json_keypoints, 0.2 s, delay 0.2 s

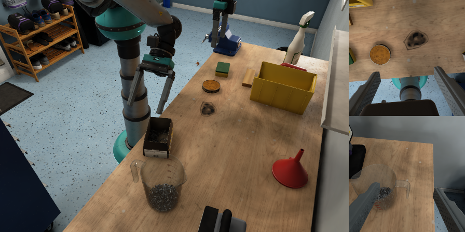R 370 -422 275, 7 -76 -65, -100 -5 -5, 80. L 424 -13 308, 0 0 -100, 0 -100 0, 80. Camera 678 -844 714, -34 65 -68, 89 46 1
{"right": {"points": [360.6, -331.3, 352.7, 419.5, -419.6, 277.7, 319.8, -425.0, 272.5]}, "left": {"points": [424.5, -12.6, 427.9, 424.5, -62.6, 307.9, 424.5, 37.4, 307.9]}}

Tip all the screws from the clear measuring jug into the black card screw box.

{"right": {"points": [360.5, -331.1, 324.7, 419.3, -419.4, 249.7, 319.6, -424.8, 244.5]}, "left": {"points": [424.4, -12.4, 400.0, 424.4, -62.4, 280.0, 424.4, 37.6, 280.0]}}
